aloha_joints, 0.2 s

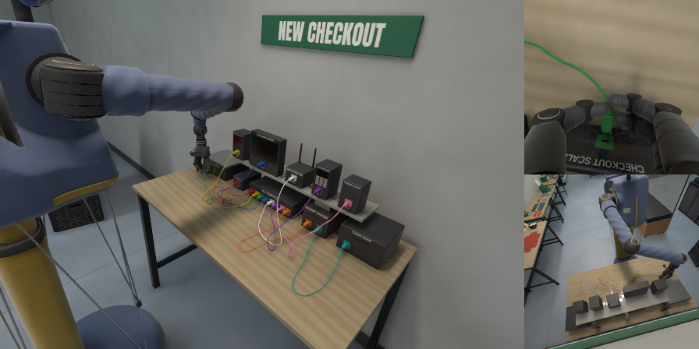R joints 83 -1 -111 75 -71 -3 76, 754 168 38, 2 -6 -100, -2 100 -6, 0, tips 0 -14 159, 15 4 160, -15 13 160. Torso joints 834. Base. Camera -146 -1050 787, 68 58 -45, 67 -74 6
[1.454, -0.025, -1.945, 1.302, -1.239, -0.051, 1.328, 0.00, 0.000, -0.014, 0.159, 0.015, 0.004, 0.160, -0.015, 0.013, 0.160, 0.834, 0.000, 0.000, 0.000]

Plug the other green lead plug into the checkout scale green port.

[1.462, -0.035, -1.953, 1.279, -1.238, -0.053, 1.294, 0.00, 0.000, -0.011, 0.158, 0.015, 0.003, 0.159, -0.015, 0.010, 0.159, 0.834, 0.000, 0.000, 0.000]
